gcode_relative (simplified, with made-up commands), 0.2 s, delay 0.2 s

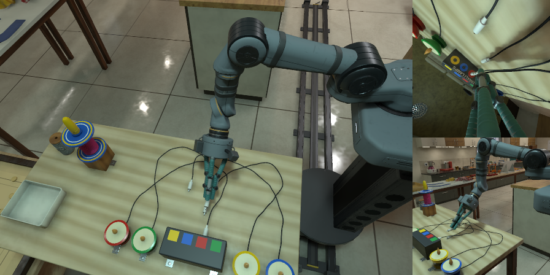R 545 328 66, 0 76 -65, -1 -65 -76, 9. Base. Camera 418 604 855, 20 -52 -83, -96 -26 -7

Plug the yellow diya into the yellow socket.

G91 G1 X21.5 Y25.2 Z-8.2 A0.1 B0.1 C0.5 S0.0
